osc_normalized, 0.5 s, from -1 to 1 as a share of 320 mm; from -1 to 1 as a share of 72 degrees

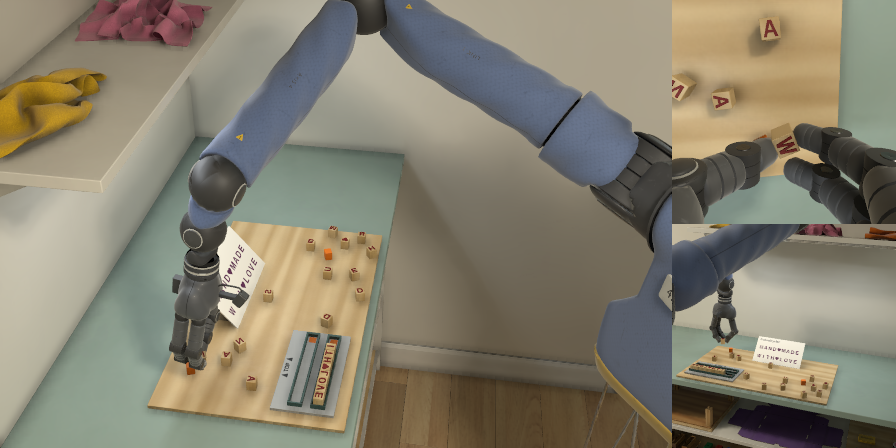R 768 -518 885, 13 0 -99, 66 74 9, 7, tips 0 -16 175, 15 16 178, -15 11 175. Base. Camera 1017 576 1920, -36 -74 -57, -90 43 1

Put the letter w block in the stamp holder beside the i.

[-0.172, 0.011, 0.004, 0.016, 0.001, 0.727, 1.00, 0.000, 0.000, 0.000, 0.000, 0.000, 0.000, 0.000, 0.000, 0.000, 0.000, 0.000, 0.001]
